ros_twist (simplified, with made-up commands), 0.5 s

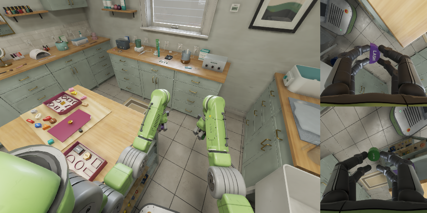R 559 -117 101, 0 0 -100, -79 61 0, 25, tips 18 -20 146, 18 21 146, -18 14 145, -18 -14 145. L 542 134 102, 0 0 -100, 86 51 0, 17, tips 19 18 146, 18 -15 146, -18 -17 146, -18 17 146. Base. Head 15 45. Camera 113 21 737, 68 18 -71, 26 -97 0

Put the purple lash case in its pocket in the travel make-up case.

right_twist: {linear: {x: 0.000, y: 0.001, z: 0.000}, angular: {x: 0.00, y: 0.00, z: 0.00}}
right_gripper: {position: 0.011}
right_thumb: {thumb_x: 0.000, thumb_y: 0.000, thumb_z: 0.000}
right_index: {index_x: 0.000, index_y: 0.000, index_z: 0.000}
right_middle: {middle_x: 0.000, middle_y: 0.000, middle_z: 0.000}
right_ring: {ring_x: 0.000, ring_y: 0.000, ring_z: 0.000}
left_twist: {linear: {x: 0.000, y: 0.001, z: 0.000}, angular: {x: 0.00, y: 0.00, z: 0.00}}
left_gripper: {position: 0.002}
left_thumb: {thumb_x: 0.000, thumb_y: 0.000, thumb_z: 0.000}
left_index: {index_x: 0.000, index_y: 0.000, index_z: 0.000}
left_middle: {middle_x: 0.000, middle_y: 0.000, middle_z: 0.000}
left_ring: {ring_x: 0.000, ring_y: 0.000, ring_z: 0.000}
cmd_vel: {linear: {x: -0.304, y: 0.067}, angular: {z: 0.017}}
head: {pan: 0.00, tilt: 0.00}
